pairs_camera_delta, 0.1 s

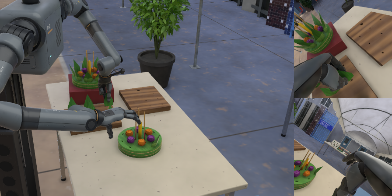R -96 113 1420, 36 62 70, 79 -60 12, 96, tips 17 -13 122, 29 106 123, 6 107 125, -18 107 121. L -212 6 1962, 8 98 16, 31 13 -94, 3, tips 17 -35 123, 24 -56 125, 6 -53 124, -13 -42 57. Base. Camera 1038, 3 -88 -47

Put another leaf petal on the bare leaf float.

R: position x=+1 y=+0 z=+0 thumb thumb_x=+0 thumb_y=+0 thumb_z=+0 index index_x=+0 index_y=+0 index_z=+0 middle middle_x=+0 middle_y=+0 middle_z=+0 ring ring_x=+0 ring_y=+0 ring_z=+0 | L: position x=+29 y=-16 z=-21 rotation rx=-0.2 ry=+6.2 rz=+3.3 grip=-3 thumb thumb_x=+2 thumb_y=-20 thumb_z=-8 index index_x=-1 index_y=+11 index_z=-4 middle middle_x=+0 middle_y=+9 middle_z=-5 ring ring_x=+0 ring_y=-1 ring_z=-1 | base forward=+0 left=+0 turn_left=+0.0
